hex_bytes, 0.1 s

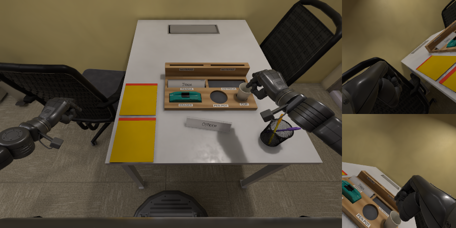R 291 430 425, -17 78 60, -21 -62 75, 0, tips 21 44 80, 18 45 124, 6 43 75, -10 40 67, -22 38 60. L -371 518 376, 15 82 56, -21 58 -79, 0, tips 21 -44 80, 17 -47 124, 6 -44 74, -10 -40 66, -22 -38 59. Base. Head 0 54. Camera 657, 0 82 57, 100 0 0

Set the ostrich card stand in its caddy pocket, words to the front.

800800800800800800FFF800800800800800800800800800800800800800800800800800800800800800FFF8008008008008008008008008008008008008008008008067FA7FC800800
